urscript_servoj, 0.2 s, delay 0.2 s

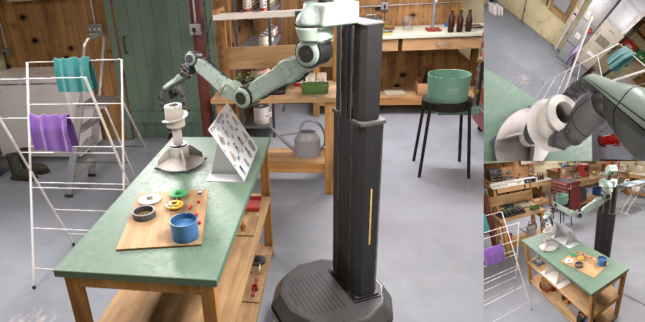R joints 55 52 69 14 -87 -20, 568 -586 316, 0 0 -100, 85 -52 0, 88, tips 20 4 149, 31 112 151, 8 111 150, -13 51 67. Torso joints 704. Base. Camera 888 1737 982, -25 -89 -39, -95 30 -7
servoj([0.9671, 0.9102, 1.2116, 0.2520, -1.5207, -0.3514])
rq_move(60)
set_thumb([0.020, 0.004, 0.149])
set_index([0.031, 0.112, 0.151])
set_middle([0.008, 0.111, 0.150])
set_ring([-0.013, 0.051, 0.067])
set_torso([0.704])
set_base([0.000, 0.000, 0.0000])

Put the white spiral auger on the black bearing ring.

servoj([0.9679, 0.8693, 1.1960, 0.2557, -1.4618, -0.3552])
rq_move(92)
set_thumb([0.020, 0.027, 0.149])
set_index([0.030, 0.102, 0.152])
set_middle([0.008, 0.097, 0.149])
set_base([0.000, 0.000, 0.0001])
